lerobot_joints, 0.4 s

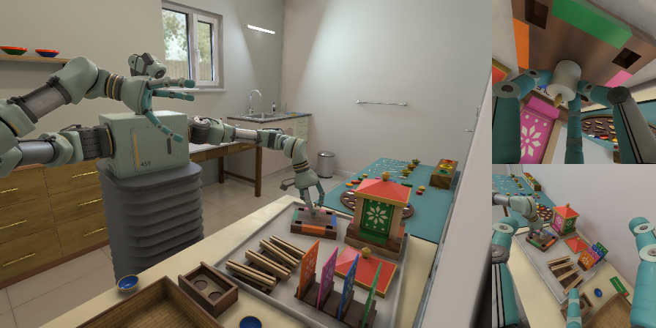R joints 97 44 -45 136 -122 76 -50, 403 -32 465, 53 80 -28, 77 -60 -23, 142, tips 0 -82 147, 71 41 147, -71 41 147. L joints 63 68 -62 110 94 -103 66, 513 432 77, 36 15 -92, -93 11 -34, 27, tips 0 12 147, 35 -19 147, -11 -6 147. Torso joints 327. Base. Camera 1003 -358 521, -71 63 -30, 66 75 1
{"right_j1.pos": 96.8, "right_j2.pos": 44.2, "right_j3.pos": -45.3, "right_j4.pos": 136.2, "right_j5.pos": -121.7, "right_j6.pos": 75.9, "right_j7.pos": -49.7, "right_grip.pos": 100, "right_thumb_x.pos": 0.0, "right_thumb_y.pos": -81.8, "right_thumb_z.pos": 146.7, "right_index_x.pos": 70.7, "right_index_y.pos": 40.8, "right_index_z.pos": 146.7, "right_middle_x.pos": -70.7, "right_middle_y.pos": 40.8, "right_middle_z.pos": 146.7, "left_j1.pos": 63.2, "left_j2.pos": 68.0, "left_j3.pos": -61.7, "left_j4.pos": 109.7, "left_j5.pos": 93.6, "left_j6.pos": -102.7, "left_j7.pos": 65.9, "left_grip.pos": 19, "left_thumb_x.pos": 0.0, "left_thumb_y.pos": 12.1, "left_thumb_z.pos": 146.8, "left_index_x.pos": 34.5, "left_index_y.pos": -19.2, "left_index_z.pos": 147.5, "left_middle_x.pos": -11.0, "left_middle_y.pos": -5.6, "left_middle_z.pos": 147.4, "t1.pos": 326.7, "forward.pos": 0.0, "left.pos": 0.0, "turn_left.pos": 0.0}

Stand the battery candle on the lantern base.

{"right_j1.pos": 96.8, "right_j2.pos": 44.2, "right_j3.pos": -45.3, "right_j4.pos": 136.1, "right_j5.pos": -121.8, "right_j6.pos": 75.9, "right_j7.pos": -49.7, "right_grip.pos": 100, "right_thumb_x.pos": 0.0, "right_thumb_y.pos": -81.8, "right_thumb_z.pos": 146.7, "right_index_x.pos": 70.7, "right_index_y.pos": 40.8, "right_index_z.pos": 146.8, "right_middle_x.pos": -70.7, "right_middle_y.pos": 40.8, "right_middle_z.pos": 146.8, "left_j1.pos": 62.2, "left_j2.pos": 67.9, "left_j3.pos": -61.8, "left_j4.pos": 109.5, "left_j5.pos": 92.4, "left_j6.pos": -101.5, "left_j7.pos": 65.6, "left_grip.pos": 8, "left_thumb_x.pos": 0.0, "left_thumb_y.pos": 6.3, "left_thumb_z.pos": 144.1, "left_index_x.pos": 20.0, "left_index_y.pos": -11.5, "left_index_z.pos": 143.6, "left_middle_x.pos": -0.2, "left_middle_y.pos": -2.9, "left_middle_z.pos": 142.4, "t1.pos": 326.6, "forward.pos": 0.0, "left.pos": 0.0, "turn_left.pos": 0.0}
